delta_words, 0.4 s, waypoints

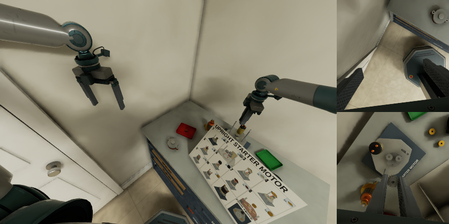R 458 515 473, 0 100 0, -31 0 -95, 21. L -274 320 399, 0 100 0, 98 0 -21, 128. Base. Camera 1611, 0 68 73, 100 0 0

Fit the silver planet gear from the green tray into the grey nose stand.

R down 89 tipaway 0 close 21 L right 0 B500500500
